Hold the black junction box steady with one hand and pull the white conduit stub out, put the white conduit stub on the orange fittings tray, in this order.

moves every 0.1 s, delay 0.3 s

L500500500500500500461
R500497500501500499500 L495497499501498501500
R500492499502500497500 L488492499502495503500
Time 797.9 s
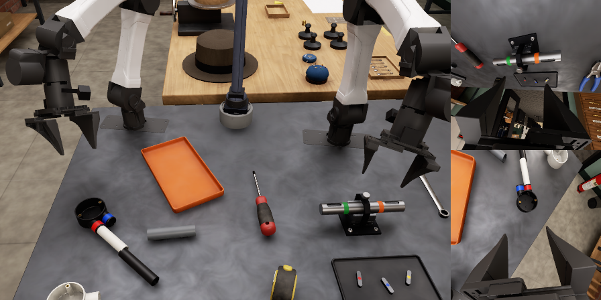C540 R421631403509586449441464428075 L581631379469587463589513457075

R500486497503500496500 L477487498503493506500
R500481494503499494500 L466484497505492508500
R499481488504498494500 L456484496506493508500
R499483481504497494500 L447486495506495508500
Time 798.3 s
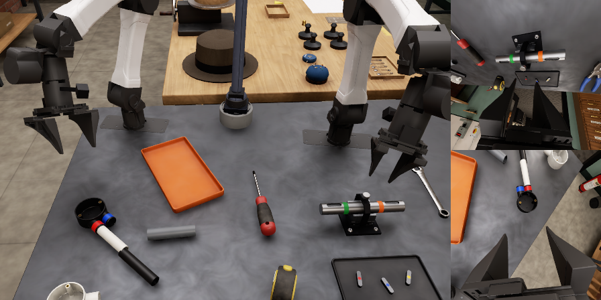C540 R421629403511586451440466427075 L578629379468587462590516460036

R497494475504497494500 L442490494507495509500
R497510473504496493500 L440492494507495509500
R498524475504497493500 L439494493507495508500
R500531479504497494500 L440496493508495508500
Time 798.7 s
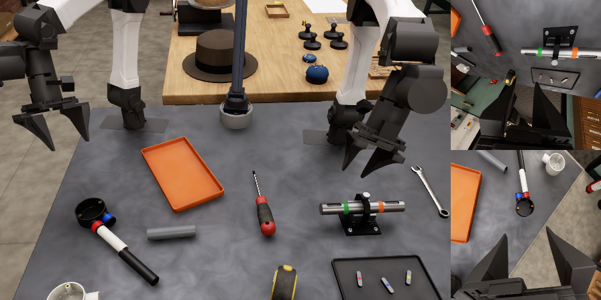C540 R420623398518587455440473424075 L561623377462586466591528469036

R501533483504498494500 L440498492508494508500
R502533488504499494500 L440500492509492508500
R502529491504499493500 L439501491509492508500
R503525494504499493500 L439503491509491507500
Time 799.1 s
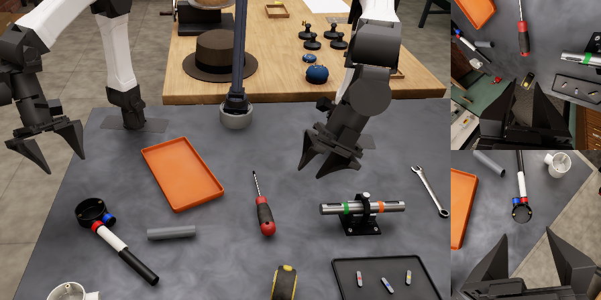C540 R419631389527588461442482421075 L539621375454584472589541478036

R503520495504499494500 L438504491510490507500
R503515497503500496500 L439506492510489507500
R502509498502500497500 L439508492511489507500
L439509492511489507500
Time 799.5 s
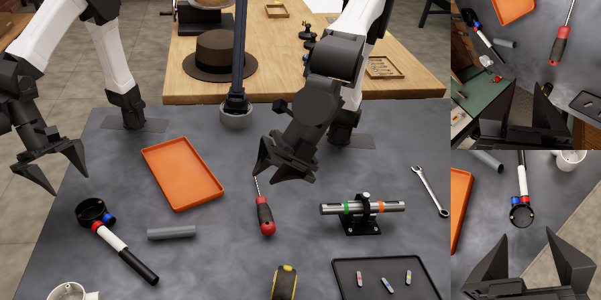C540 R420642386534588466442492419075 L516622372449582476586551493036

L439511492511488507500
R501500498 L440514493511488507500
L442516493512487506500
L443518492512487506500
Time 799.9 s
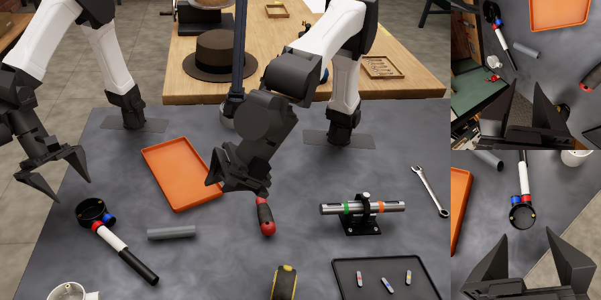C540 R420645386537588469442496419075 L493625369444581481580559512036

L444522492513487506500
R500500499 L445526492513486506500
L451528494513485506500
L459529494513484506500
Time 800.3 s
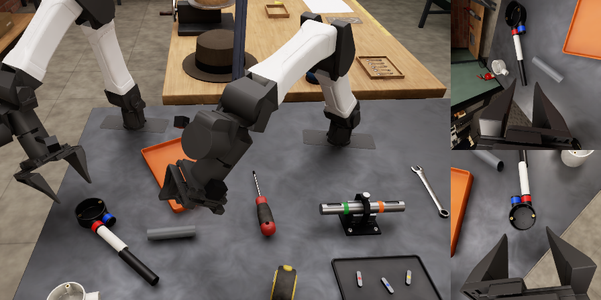C540 R421645386537588469442496419075 L472630366440578484571561534036

L470527496511487505500
L479523497507491504500
L488515497504495502500
L495508498
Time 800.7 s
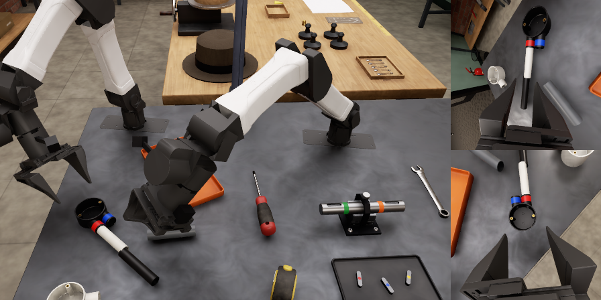C540 R421645386537588469442496419075 L455641364437576485558559557036

hold
L499502499
hold
hold
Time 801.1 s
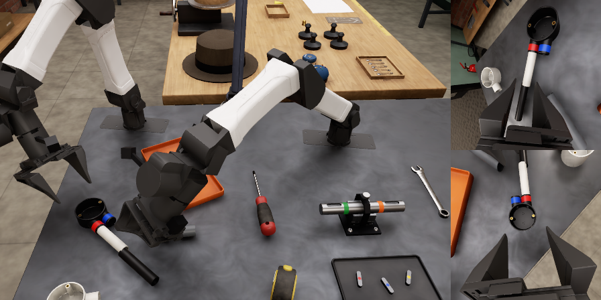C540 R421645386537588469442496419075 L451645364436576485553557563036

R502504498 L499504499
R505510497500499500500 L498509498501500500500
R509518496501499500500 L495515496501501500500
R512524494502499500500 L492519497502502500500
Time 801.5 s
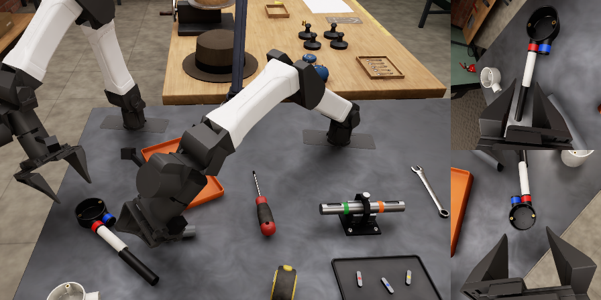C540 R421645386537588469442496419075 L451646364436576485553557563036

R515526492503499500500 L491520497502502500500
R517524490503499500500 L491520498503502500500
R516519490 L492517498
R513513491 L493513499
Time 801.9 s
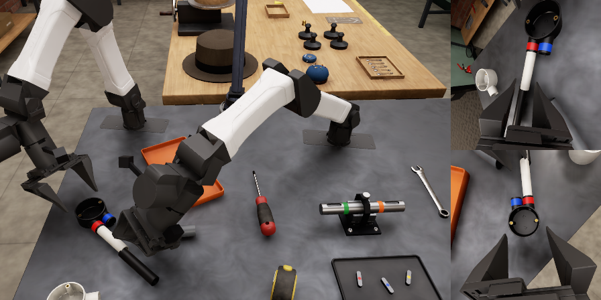C540 R424652384538588471443497418075 L449651362436576487554556563036

R509508494 L496509500
L498507500500500499500
hold
hold
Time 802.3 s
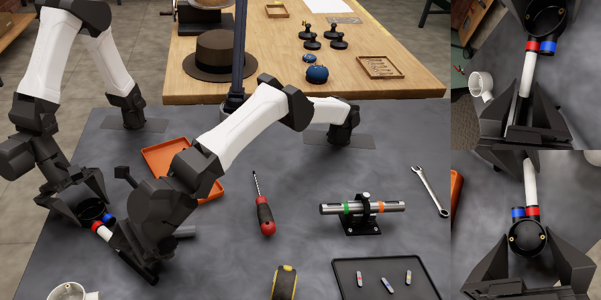C540 R430658380538588473444499417075 L446655361436576490554555563036

R498502499501500501460 L498507500500500499489
R498502498501500501460
R498501498500500500460
R498501499500501500490 L500504500
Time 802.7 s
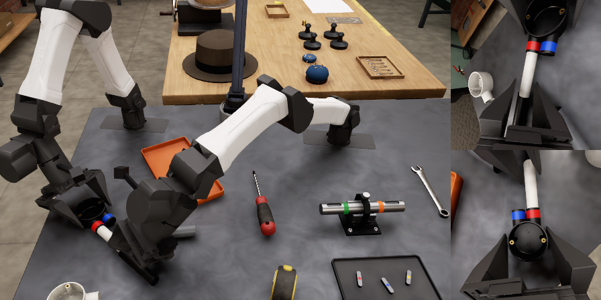C540 R431658380538588473444499417073 L446655362436576490555555563035

R499501500500500500490
R499502500500500501490
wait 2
L500505500500500499475
L499504500
R497506503502501502500
R495510506504501504500 L501504499499499499500
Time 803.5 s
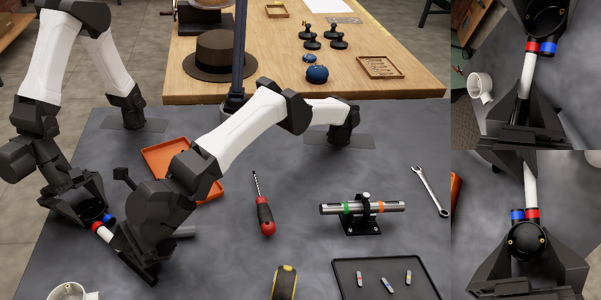C540 R430658380538588473444499417063 L445656361436576490555555563025

R492512508506501506500 L506506493499497498500
R490514511507501507500 L511509486498496496500
R488517513509502508500 L515512481497494494500
R486520516510502510500 L519513476496493493500
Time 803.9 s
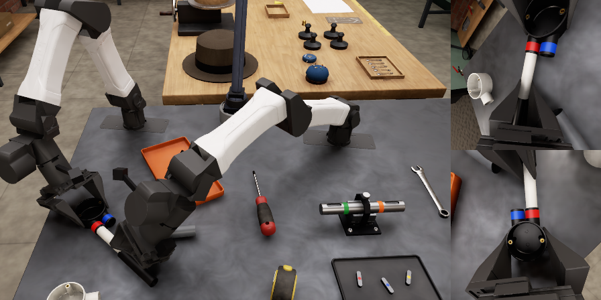C540 R430659380538588473444499417063 L445656361436576490555555563019

R484522518511502511500 L522515472495491492500
R482524520512502512500 L525517468494490490500
R480525522513502513500 L528518466494489489500
R479526523514503514500 L530519463494488488500
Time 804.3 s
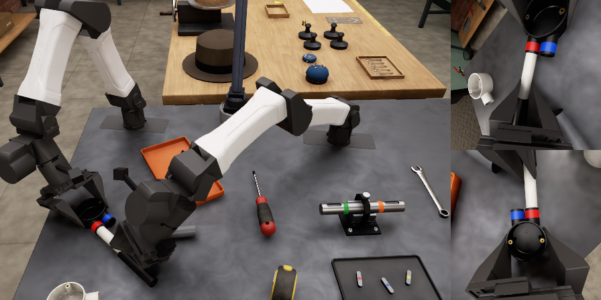C540 R430659380537589473443499418063 L446656359436576489554556563019

R478527524 L531519462493487488500
R477527525516502515500 L531520462
L531520462
R477527526516502516500
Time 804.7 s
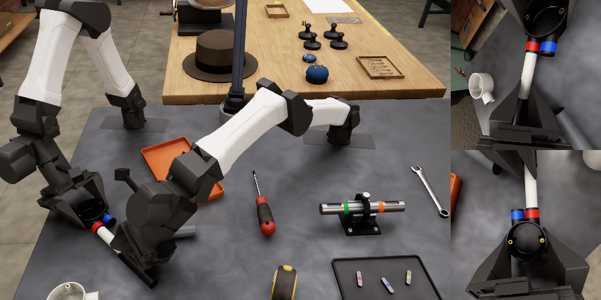C540 R430659380538588472443499418064 L447656358435575488554556563019

L530520464492486486500
hold
L530520464
hold
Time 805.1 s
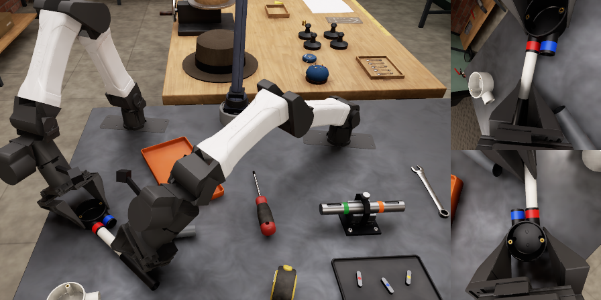C540 R430659379539588472443499418063 L448656357434575489554556563019

R476528527 L532520463491484485500
R476529528517502517500 L533521462491482485500
R475529528 L532521459491486484500
R475530529 L529521456490490484500
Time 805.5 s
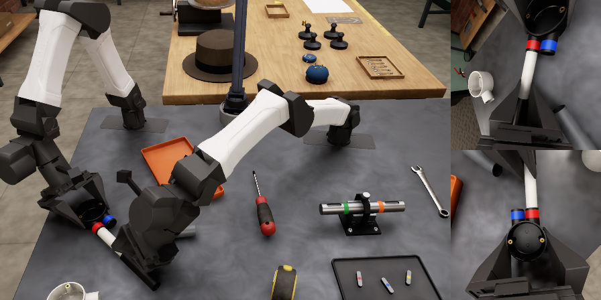C540 R430659379539588472443499418063 L448656357434575489553556563019

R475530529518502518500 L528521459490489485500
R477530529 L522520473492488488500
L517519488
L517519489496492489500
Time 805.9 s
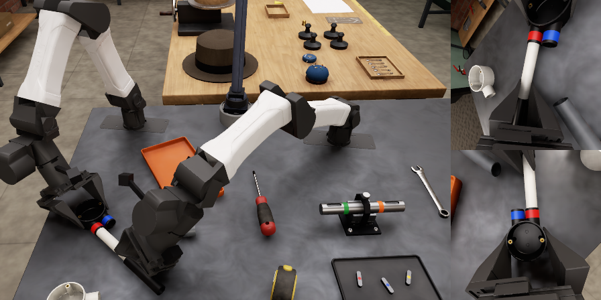C540 R429659379539588472442499418063 L451657353437576486553555564019

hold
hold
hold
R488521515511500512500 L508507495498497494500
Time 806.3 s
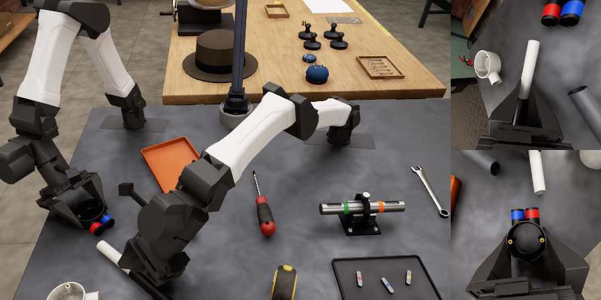C540 R429659380539588472442499418063 L452657349439577480550557565019

R497512504506499507500 L502496500500500499500
R499508502503499504500 L502487505500500500500
R496505505502500503500 L504480511
R495505506502500503500 L509471519500500498500
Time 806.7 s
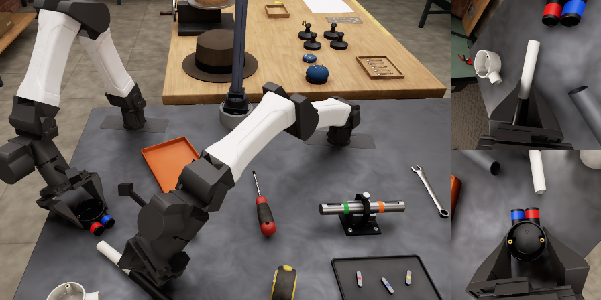C540 R430659379539588472443499418063 L452656349439576479550557565019

L512466529501500498500
L515469542503501497500
L518475551504502496500
R497506506 L521482555505502495500
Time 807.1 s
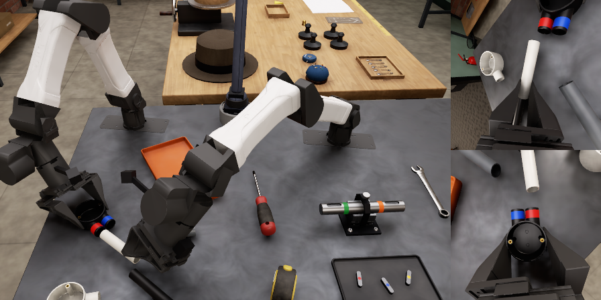C540 R430658378540587470443498418063 L454648354439577481551556565019

L522486556505502495500
L523492557505502495500
L523497558505502495500
L522502559505502495500
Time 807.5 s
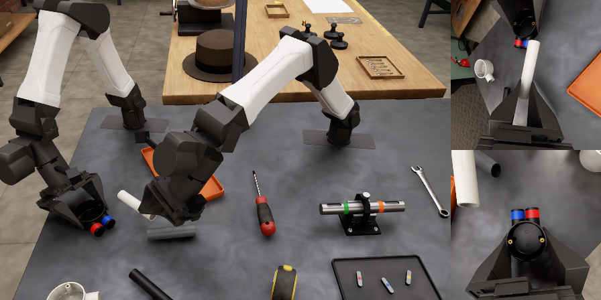C540 R430658378540587470443498418063 L461640373443581487556549566019

L521506558505502495500
L519510552505502495500
L516513543505502496500
L512513532504502497500
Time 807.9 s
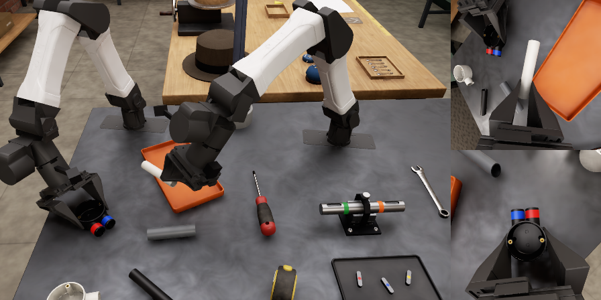C540 R430658378540587470443498418063 L470640395449586495562541568019

L508512522503501498500
L504507512
L501502505500500500500
hold
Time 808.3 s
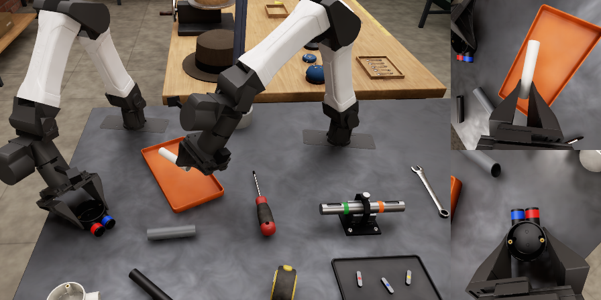C540 R430659378540587470443498418063 L476645410454589502566533568019

hold
L498505500501499501500
L497511500
L497517500503498501500
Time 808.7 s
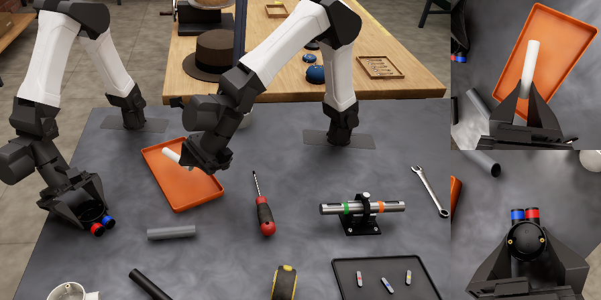C540 R430659378540587470443498418063 L476646413455589503566531568019

L498519500503498501500
L498517501
L499513501
L499508500
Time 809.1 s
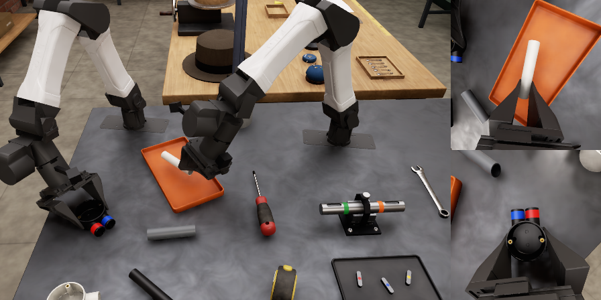C540 R430659378540587470443498418063 L476651412454589504565531570019

hold
hold
hold
R498504503503500503511 L499500501501500500521
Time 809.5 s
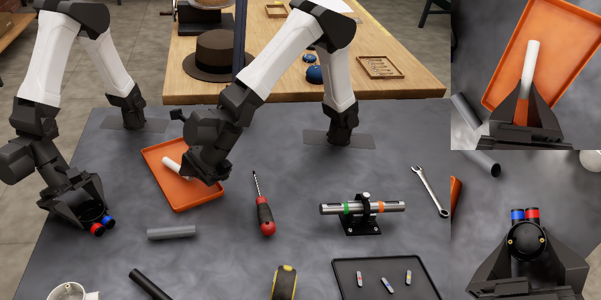C540 R430659378540587470443498418063 L476655413454589504565530570019

R500501501 L499499501
R498495501 L500494500
R498488501 L501488500
R497479502 L504479502
R497472502 L508471503
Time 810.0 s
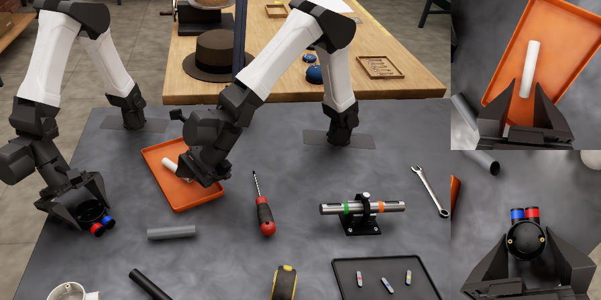C540 R430658378539588472444498417074 L476655413454589504565530570040

R498466500 L515465505
R498466498 L521463507
R499470497 L524465508
R500477497 L525470508
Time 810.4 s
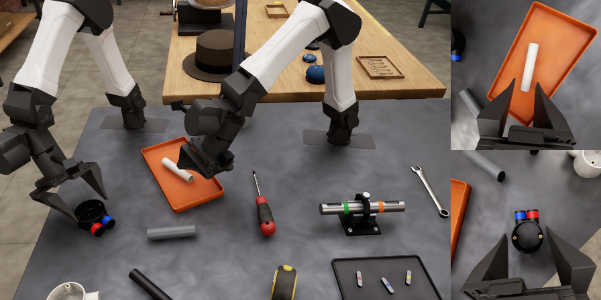C540 R430650379538588472443499418074 L478647413454589505565530570040

R500487498 L522478508
R500494500 L518484507
L511490505
hold
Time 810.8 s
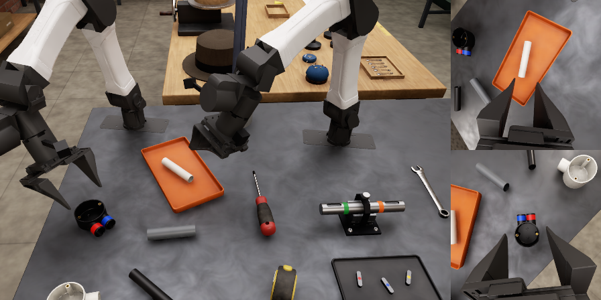C540 R430640377538588472444499417074 L486635415454589504564530570040

hold
L501500501
R500500500500499501477
R501499499498495503500
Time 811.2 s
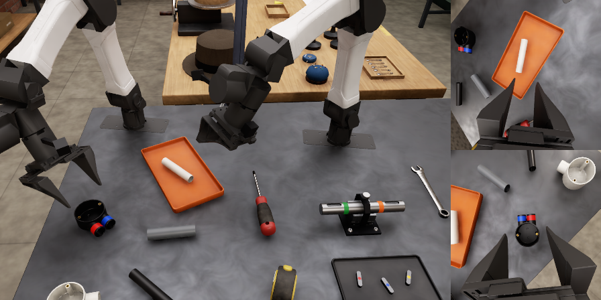C540 R430639377538588473444499417074 L490631417454589504564530570040

R502499497495488506500
R504500495490479509500
R507500493487471512500
R511499488484463515500
R514499484482458517500
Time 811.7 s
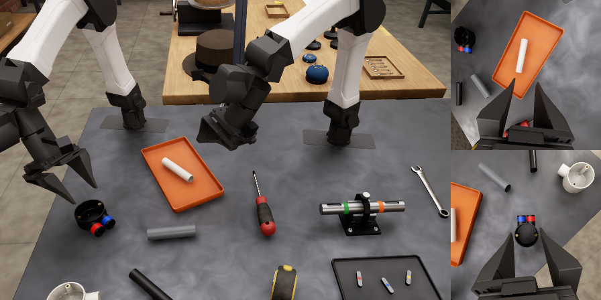C540 R430638377537589472449494414051 L490631417454589504564530571040

R517499480482455518500
R520499478482455517500
R523499475482454517500
R525499474483455516500
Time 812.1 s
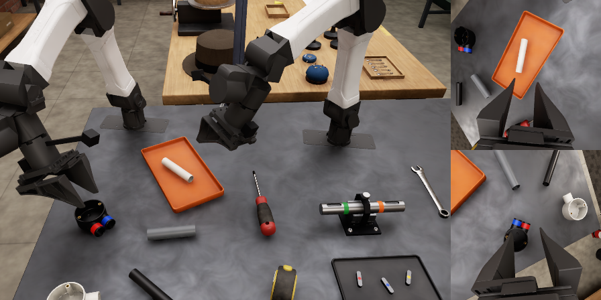C540 R434638373534589470494471405051 L490631417454589504564530571040

R527500472483455517500
R528501472483454517500
R527503472483455517500
R528505472482455517500
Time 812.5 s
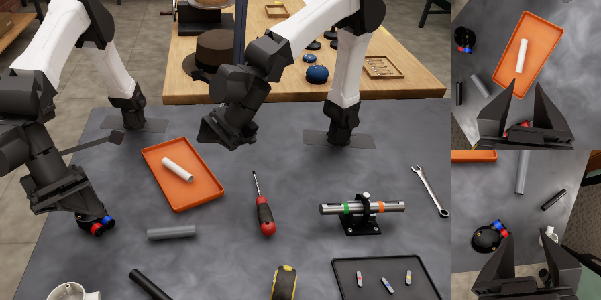C540 R442637364533589469553455428051 L490631417454589504564530571040

R528508472482455517500
R527512472482456517500
R525519474481456517500
R523526476481456518500
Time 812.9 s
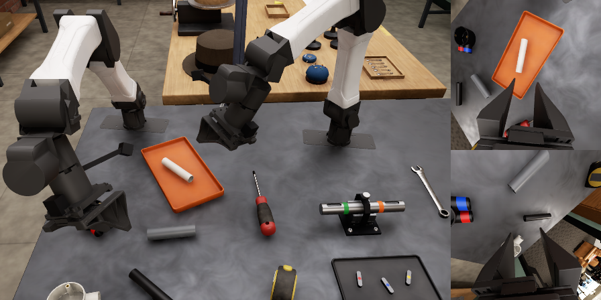C540 R453638353532589467590460482051 L490631417454589504564530571040

R519529478479456519500
R515530481479458519500
R511530485484468515500
R509527487489478510500
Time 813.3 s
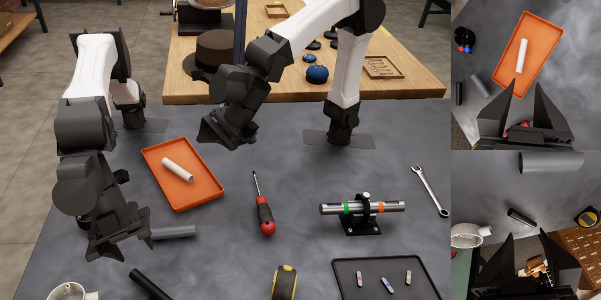C540 R463644343533587464589484542051 L490631417454589504564530571040

R508522489494488505500
R506518493
R502511496
R500505498
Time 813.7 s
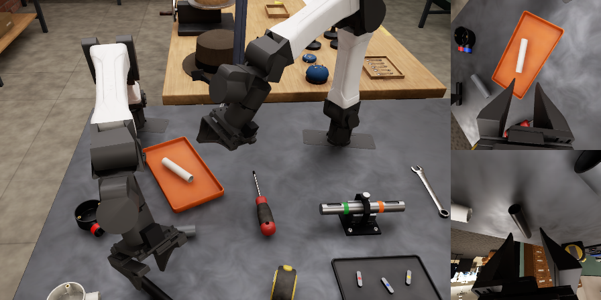C540 R467654337533585460563512577051 L490631417454589504564530571040

hold
R500503498499500501500
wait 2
R500504498499500501460
R500505498499500501460
R498504495498500501461
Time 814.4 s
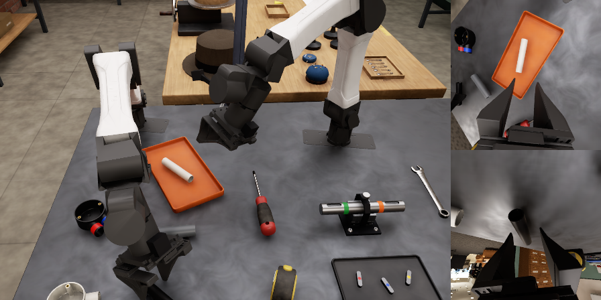C540 R469658336533585460559514579052 L490631417454589504564530571040

R496501491
R493497497497501502500
R490493503498502502500
R485493512498503502500
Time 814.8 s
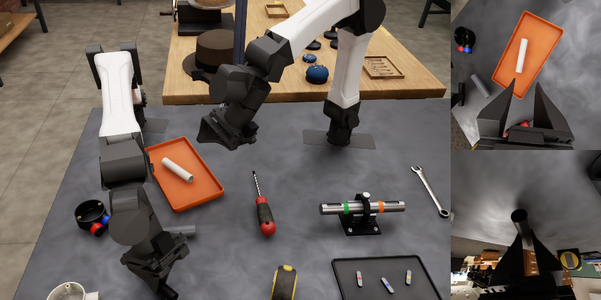C540 R470659337535586462559512580019 L490631417454589504564530571040

R484496518498504501500
R486501517
R491505511499503500500
R495504505
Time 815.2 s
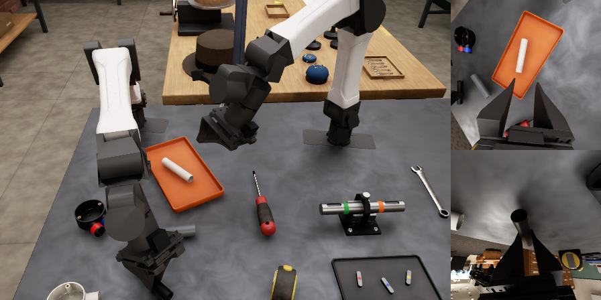C540 R467658338533585460561514578019 L490631417454589504564530571040

R497502502
hold
R498502502501501501500
R498502502501501501521
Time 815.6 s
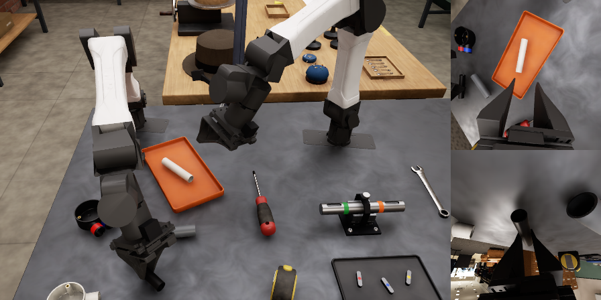C540 R464659343532585457563515576019 L490631417454589504564530571040

R498500502
R498498502
R498494506
R498487507
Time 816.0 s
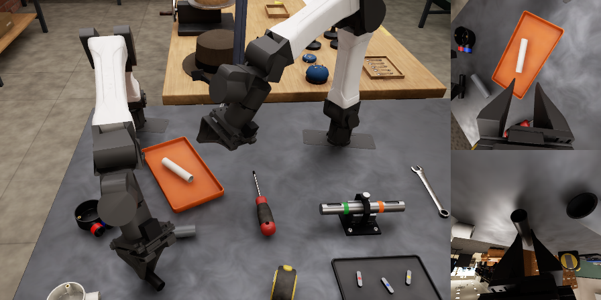C540 R463658343531584456563516576029 L490631417454589504564530571040

R497473510
R495463515
R492458522
R489460525
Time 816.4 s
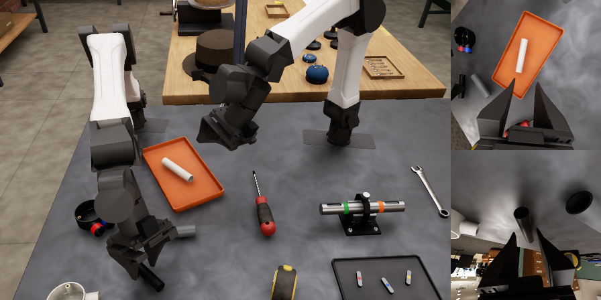C540 R462655344530585457563515576040 L490631417454589504564530571040

R489467524
R491476520
R494486513
hold
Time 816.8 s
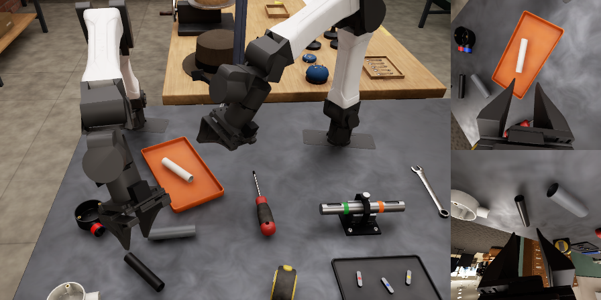C540 R459641351530585457564515575040 L490631417454589504564530571040

hold
hold
hold
hold
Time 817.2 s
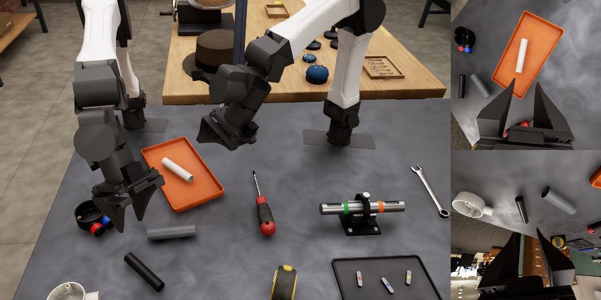C540 R457636355530585457564515575040 L490631417454589504564530571040

hold
hold
hold
hold
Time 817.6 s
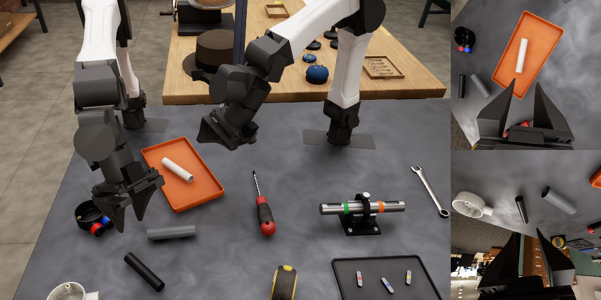C540 R457636355530585457564515575040 L490631417454589504564530571040

hold
hold
hold
hold
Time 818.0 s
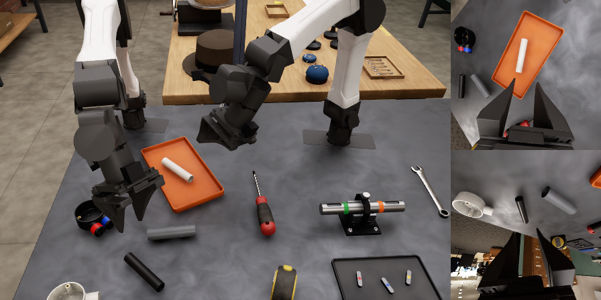C540 R457636355530585457564515575040 L490631417454589504564530571040

done
